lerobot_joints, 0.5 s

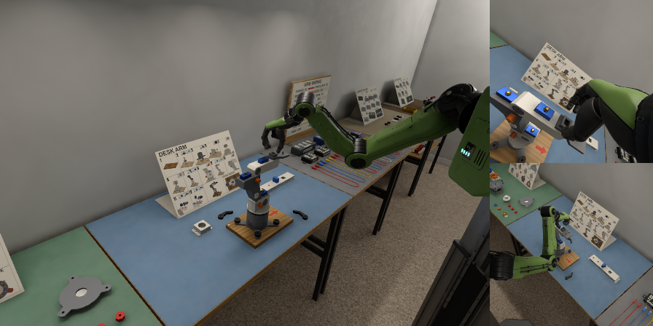R joints 33 27 102 -106 35, 564 -384 360, -1 -4 -100, 70 -71 2, 36, tips 15 21 124, 23 72 125, 6 73 125, -10 40 66. Torso joints 872. Base. Camera 717 644 826, -4 -89 -46, -100 2 6
{"j1.pos": 32.8, "j2.pos": 27.5, "j3.pos": 102.0, "j4.pos": -106.4, "j5.pos": 35.2, "grip.pos": 38, "thumb_x.pos": 14.5, "thumb_y.pos": 20.9, "thumb_z.pos": 124.1, "index_x.pos": 23.5, "index_y.pos": 71.8, "index_z.pos": 125.0, "middle_x.pos": 5.8, "middle_y.pos": 72.5, "middle_z.pos": 124.8, "ring_x.pos": -9.9, "ring_y.pos": 40.1, "ring_z.pos": 65.6, "t1.pos": 871.7, "forward.pos": 0.0, "left.pos": 0.0, "turn_left.pos": 0.0}

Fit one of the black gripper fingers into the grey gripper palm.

{"j1.pos": 33.2, "j2.pos": 27.4, "j3.pos": 102.2, "j4.pos": -107.0, "j5.pos": 35.1, "grip.pos": 47, "thumb_x.pos": 14.5, "thumb_y.pos": 7.8, "thumb_z.pos": 126.1, "index_x.pos": 20.5, "index_y.pos": 87.8, "index_z.pos": 127.0, "middle_x.pos": 4.8, "middle_y.pos": 56.5, "middle_z.pos": 112.8, "ring_x.pos": -9.9, "ring_y.pos": 40.1, "ring_z.pos": 65.7, "t1.pos": 871.7, "forward.pos": 0.0, "left.pos": 0.0, "turn_left.pos": 0.0}
